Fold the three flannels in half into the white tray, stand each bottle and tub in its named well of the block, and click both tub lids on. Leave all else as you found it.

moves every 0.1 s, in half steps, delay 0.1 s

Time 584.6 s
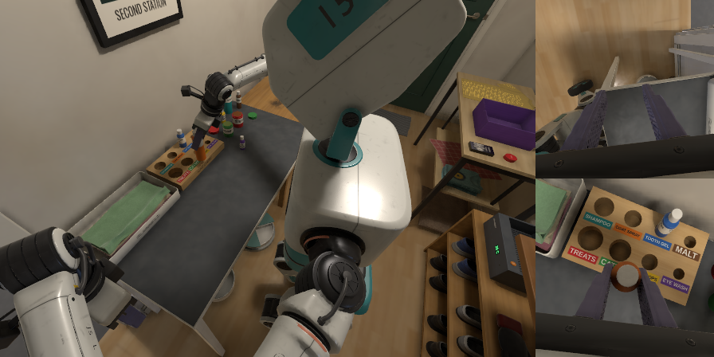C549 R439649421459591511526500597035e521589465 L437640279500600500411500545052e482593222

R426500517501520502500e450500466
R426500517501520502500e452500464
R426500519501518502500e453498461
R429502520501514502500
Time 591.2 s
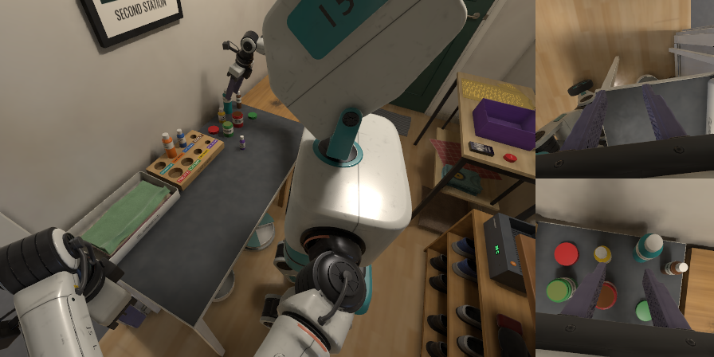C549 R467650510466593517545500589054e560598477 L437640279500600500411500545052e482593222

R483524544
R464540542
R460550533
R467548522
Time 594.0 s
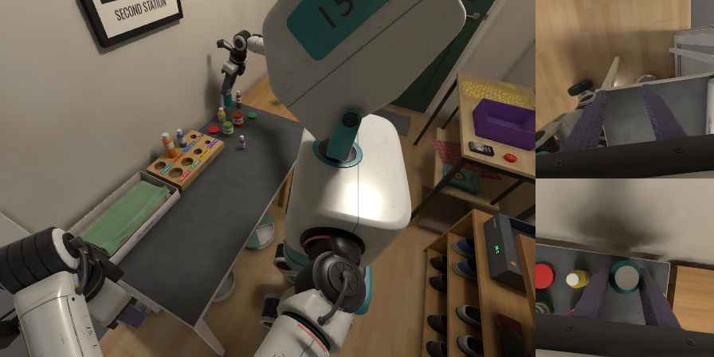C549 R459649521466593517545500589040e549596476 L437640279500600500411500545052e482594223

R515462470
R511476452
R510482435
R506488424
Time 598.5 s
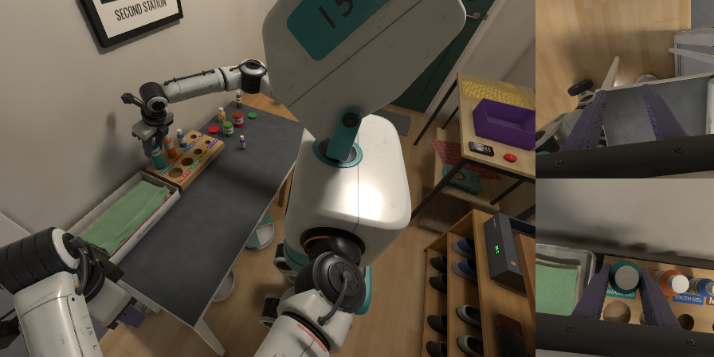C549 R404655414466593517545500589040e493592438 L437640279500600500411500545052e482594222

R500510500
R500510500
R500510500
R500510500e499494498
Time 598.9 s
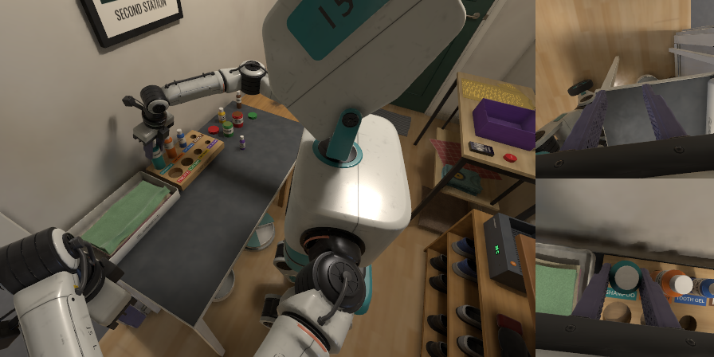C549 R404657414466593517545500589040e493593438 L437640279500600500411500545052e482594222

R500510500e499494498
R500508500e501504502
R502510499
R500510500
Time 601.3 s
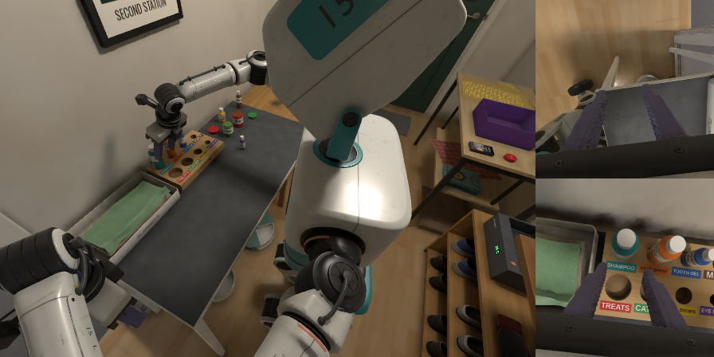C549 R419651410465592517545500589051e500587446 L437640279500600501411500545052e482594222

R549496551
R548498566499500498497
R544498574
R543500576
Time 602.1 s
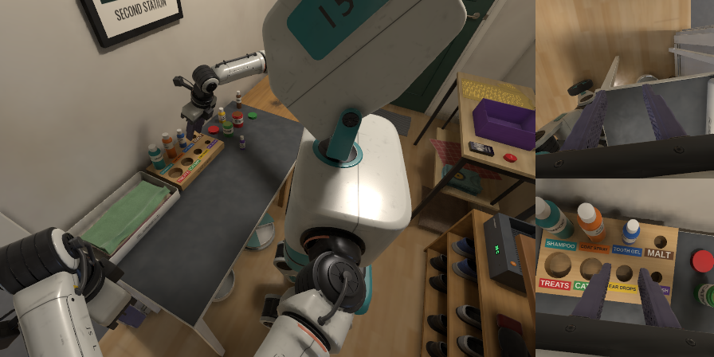C549 R439650438466592517547501588040e525589467 L437640279500600501411500545052e482593222

R539502565
R539500565501504497500
R539500565501504497500
R537500565500504500500
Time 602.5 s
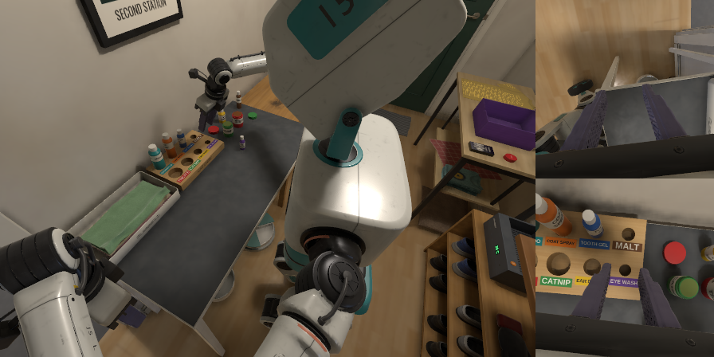C549 R447650450467593519549500587040e534591472 L437640279500600501411500545052e482593222

R537502565500504500500
R537502565500504500500
R535502566500506500500
R535502566
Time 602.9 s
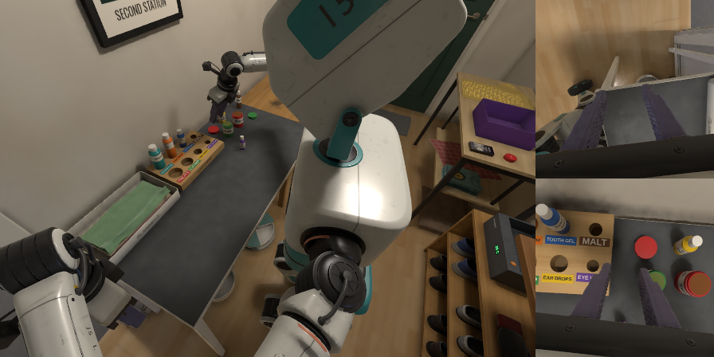C549 R456651467467593519552501585040e550595476 L437640279500600501411500545052e482593222

R535502566502504499500
R533502567502504499500
R532502569500506500500
R530502570
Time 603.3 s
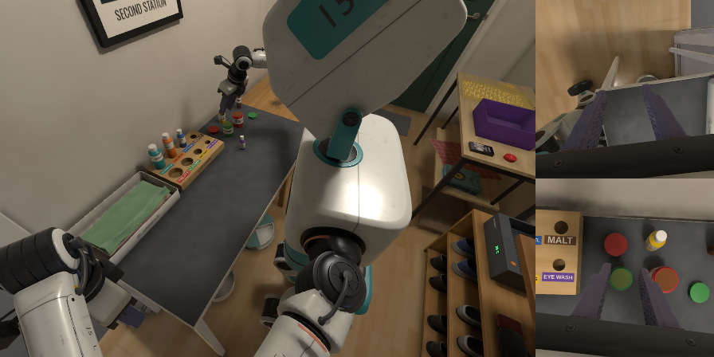C549 R464651481468592521555500583040e559598477 L437640279500600501411500545052e482593222

R530502568499504498500
R530502568502504499500
R528504571502504499500
R527504573500506500500
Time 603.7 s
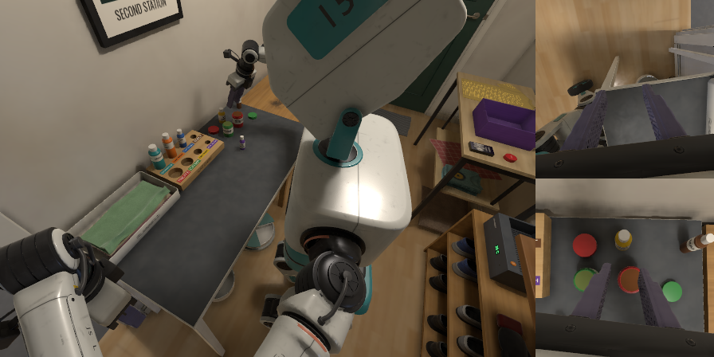C549 R470652495469593521557500582040e564599477 L437640279500600501411500545052e482593222

R527506573500506500500
R527510573502506499500
R525512574502506499500
R523514573500506500500
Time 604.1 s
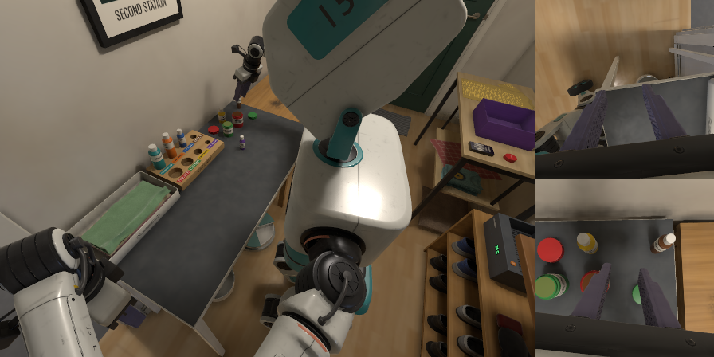C549 R477654513470593523561500579040e568601476 L437640279500600500411500545052e482593222

R516518566
R507522559503504501500
R488534553e471492502 Le501500502
R472544548
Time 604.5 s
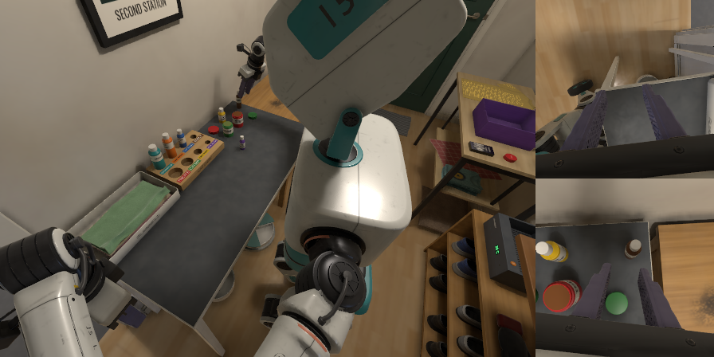C549 R478660526471593523563500578040e565600477 L437640279500600500411499545052e482593222

R464546538
R471552527
R479542518
R486530509500500500500
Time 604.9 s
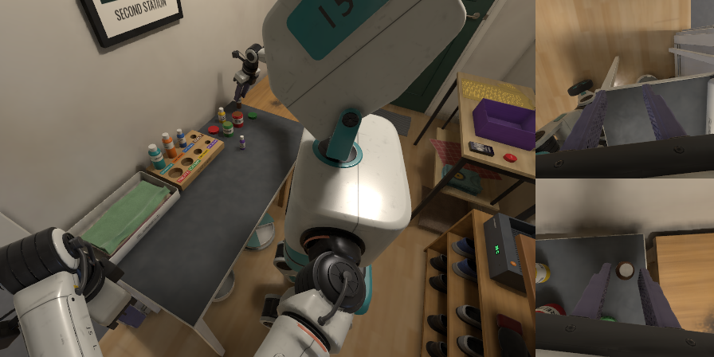C549 R472670533471593524563500578040e555600477 L437640279500600500411500545052e482593222

R492516503
hold
hold
hold
R500500500500500500460
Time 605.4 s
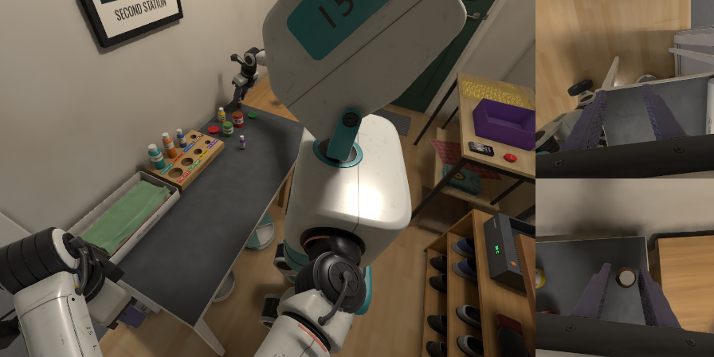C549 R471672533471593524563500578040e553601476 L437640279500600500411500545052e482593222

hold
hold
hold
hold
hold
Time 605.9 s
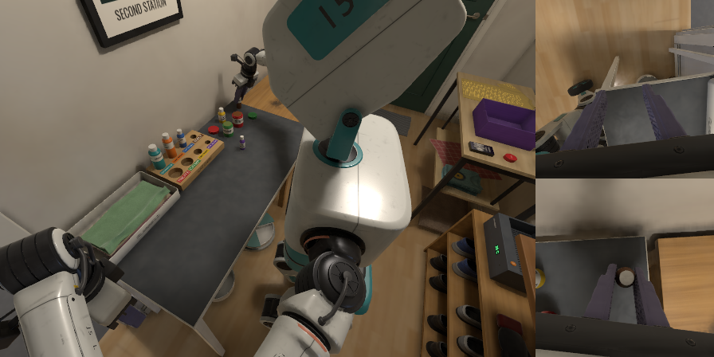C549 R471672533471593524563500578024e553601476 L437640279500600500411500545052e482593222

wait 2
R500488500
R500474500
R499458496
R495446491500498500500
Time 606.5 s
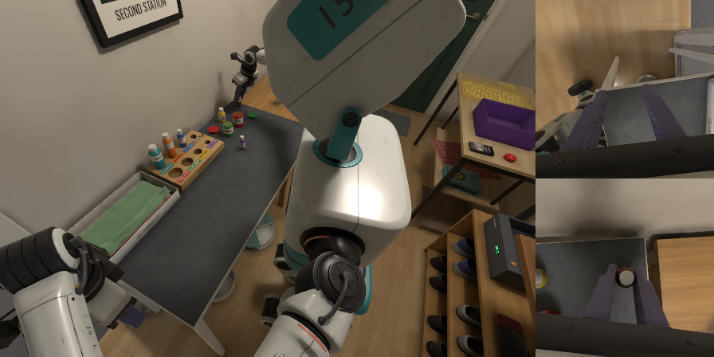C549 R471668533471593524563500578024e554600476 L437640279500600500411500545052e482593222

R491440480500496500500
R484440465500496500500
R479450458500496500500
R477462453500496500500
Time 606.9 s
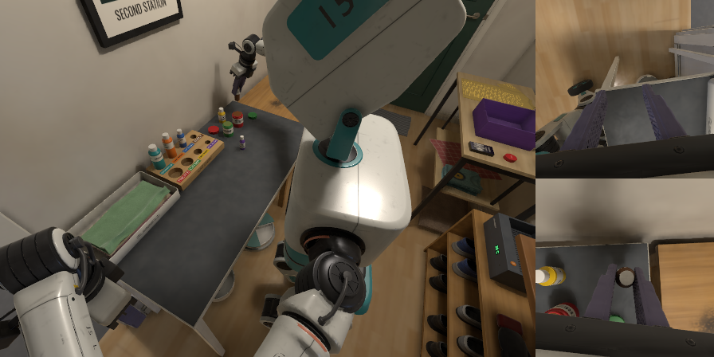C549 R468655528470592523561500579024e554597476 L437640279500600500411500545052e482593222

R474470448500496500500
R471476440500494500500
R468482437499494498500e490488497
R467486435498496501500e489484498
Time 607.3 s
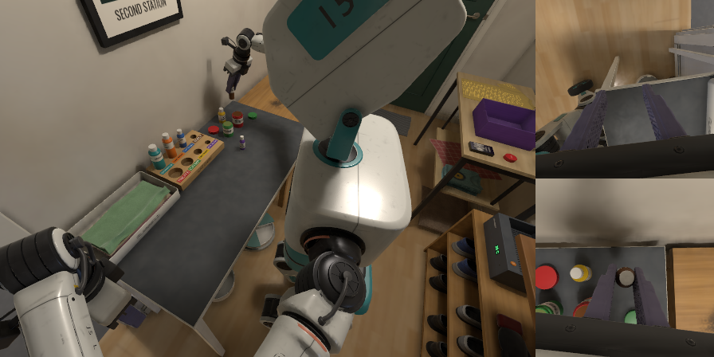C549 R463649517469592523558500581024e554596476 L437640279500600500411500545052e482593222

R467492435498494501500
R468498437500494500500
R467502440499494498500
R466502438498494501500
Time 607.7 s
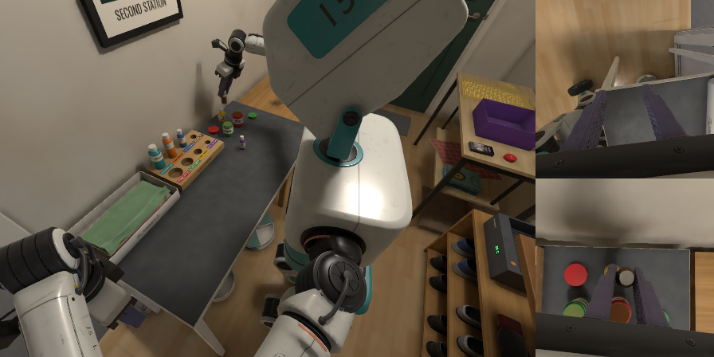C549 R456647503468592521555500583024e550594476 L437640279500600500411500545052e482593222

R464502438498492501500
R465502440500492500500
R465504442500494500500
R463508443500496500500e467490490
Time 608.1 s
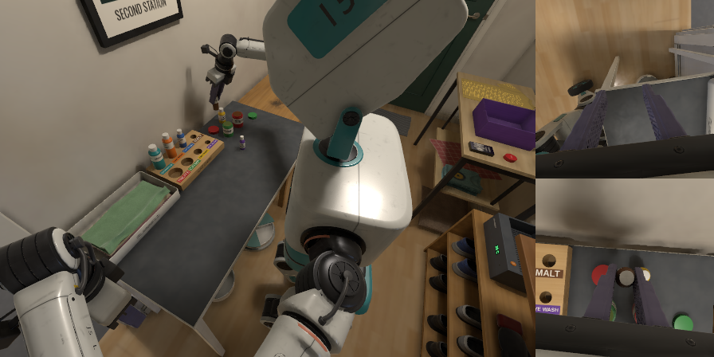C549 R447648488467593519550500587024e543593474 L437640279500600500411500545052e482593222

R463512441500496500500e466488488
R461512442500496500500
R462516443498496501500
R462520445498496501500
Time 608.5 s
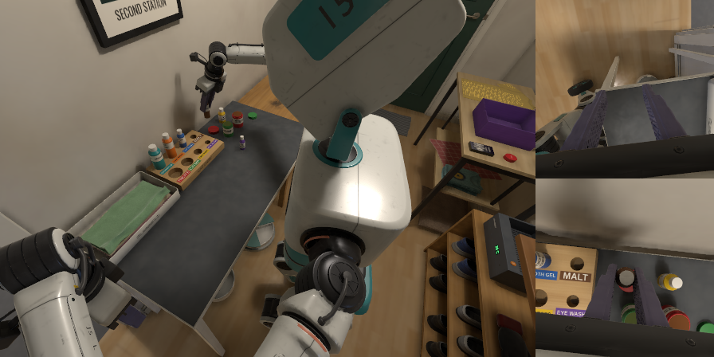C549 R438651476467593518548500588024e534591471 L437640279500600500411500545052e482593222

R463522447501496502500
R463524447501496502500
R464528451
R469528458
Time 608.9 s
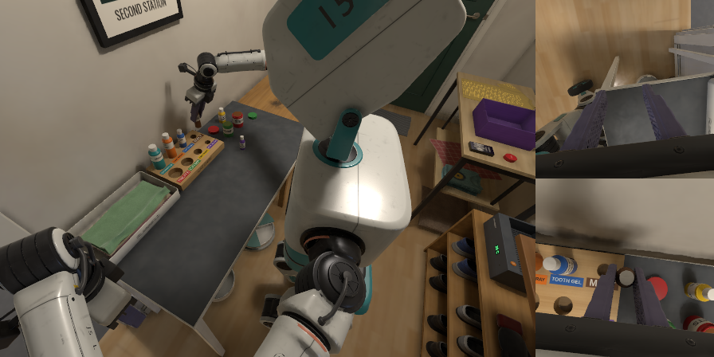C549 R430656464466593517545500589024e525592468 L437640279500600500411500545052e482593222

R481528475
R495524491e490500495
R500514500e497498499
hold
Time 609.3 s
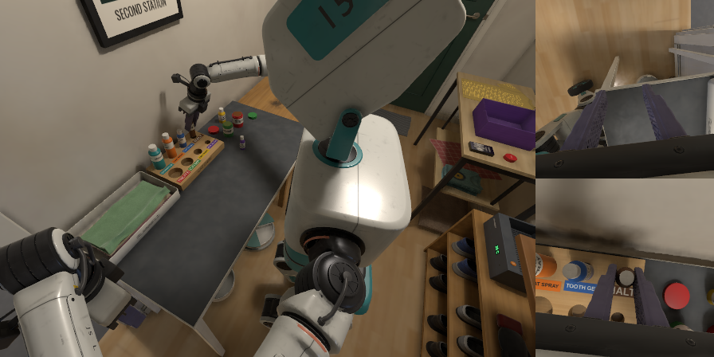C549 R426661460466593517546500589024e522593466 L437640279500600500411500545052e482593222

hold
hold
R503502501
R503504501
R500506500
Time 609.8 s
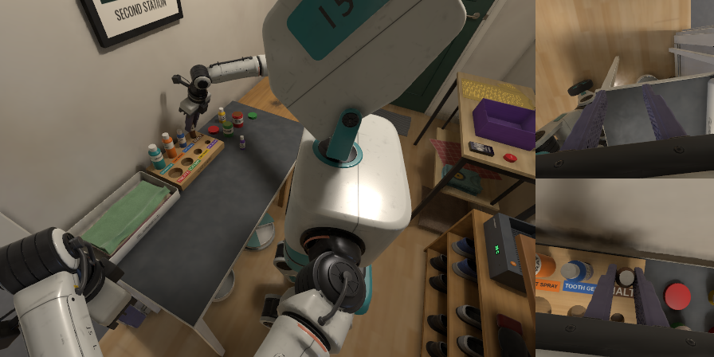C549 R427662460466592517545500589024e522593466 L437640279500600500411500545052e482593222

R500508500
R500510500
R500512500
R500512500
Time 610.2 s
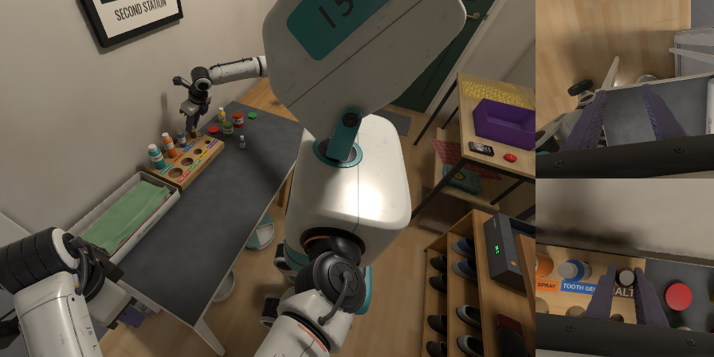C549 R427664460466592517545500589024e522594467 L437640279500600500411500545052e482593222

R500512500
R500510500
R500510500
R500510500
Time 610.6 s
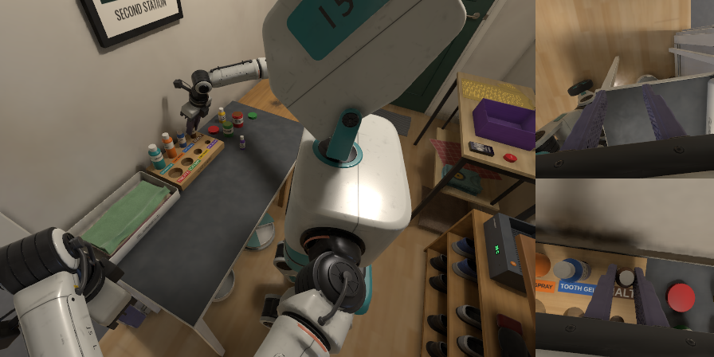C549 R427666460466592517545500589024e522595467 L437640279500600500411500545052e482593222

R500510500
R500508500
R499506498
hold
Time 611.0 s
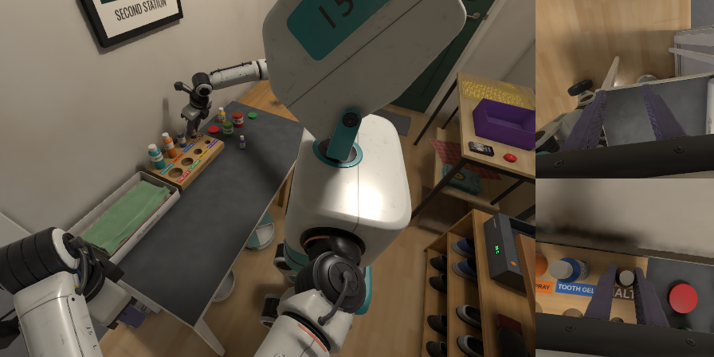C549 R427668460466592517545500589024e522596467 L437640279500600500411500545052e482593222

hold
hold
R500500500499500498511
hold
hold
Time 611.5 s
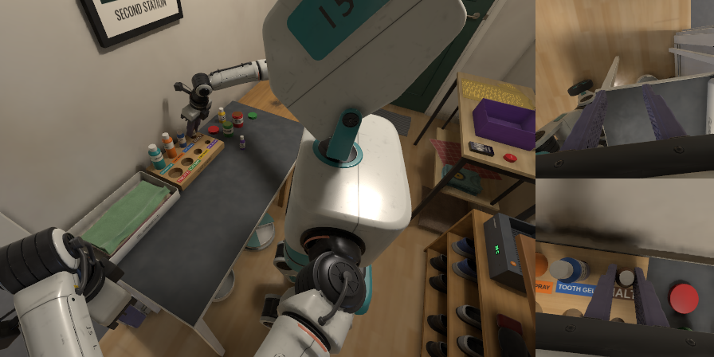C549 R427669460467593517545500589026e521596466 L437640279500600500411500545052e482593222

R501500502
hold
hold
hold
